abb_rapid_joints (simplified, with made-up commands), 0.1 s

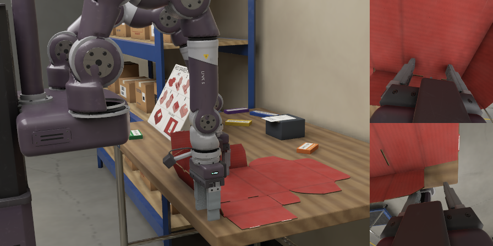R joints 5 15 74 91 7 0 -12, 294 -212 34, 0 0 -100, 0 -100 0, 60. L joints -16 50 37 76 0 18 -74, 441 76 15, 0 0 -100, -100 1 0, 81. Torso joints 782. Base. Camera -134 -1180 494, 35 91 -23, 93 -37 -3
T_ROB_R: MoveAbsJ [5.5,14.9,73.8,91.1,6.8,0.1,-12.1], v10, fine, tool0;
T_ROB_R: g_MoveTo 60.1;
T_ROB_L: MoveAbsJ [-16.4,49.5,36.7,75.5,0.0,18.3,-74.3], v10, fine, tool0;
T_ROB_L: g_MoveTo 80.6;
Set_torso [781.6];
Set_base [0.0,0.0,0.0];

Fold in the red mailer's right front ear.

T_ROB_R: MoveAbsJ [6.0,21.1,66.1,89.2,0.1,3.6,-6.0], v400, fine, tool0;
T_ROB_L: MoveAbsJ [-16.3,51.6,36.7,74.1,0.7,18.2,-74.8], v100, fine, tool0;
T_ROB_L: g_MoveTo 80.9;
Set_torso [780.6];
Set_base [-0.1,0.1,0.0];
